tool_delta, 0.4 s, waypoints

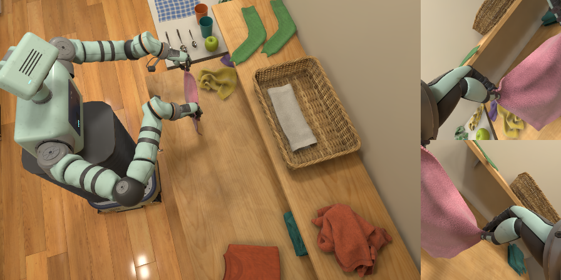R -93 1047 534, 23 97 8, 92 -24 30, 0, tips 14 30 105, 19 43 106, 4 40 105. L -133 1029 741, 24 97 1, -97 24 -5, 0, tips 13 -32 106, 17 -43 106, 3 -39 106. Base. Camera 2130, -3 93 38, 100 4 0

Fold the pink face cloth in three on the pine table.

R499500500t501528487i496481491m500493496 L501500500t502471486i499518491m501509494 B557391523
